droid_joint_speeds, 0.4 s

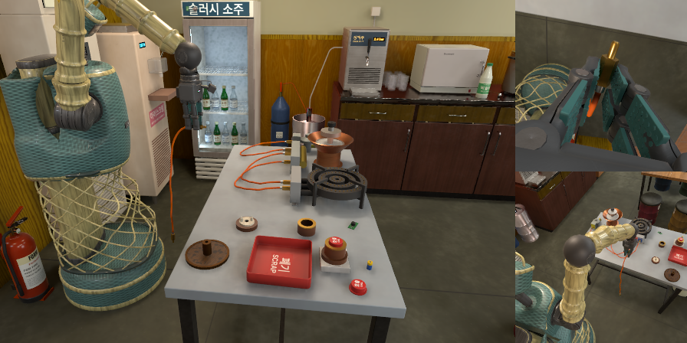R joints 170 8 -22 112 -4 -55 -4, 584 -455 1077, 0 0 -100, -29 -96 0, 15. Torso joints 507. Camera 749 -1650 1448, 5 90 -43, 100 -5 0

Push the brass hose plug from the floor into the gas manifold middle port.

[0.00, 0.00, 0.00, 0.00, 0.00, 0.00, 0.00, 1.00, 0.000]
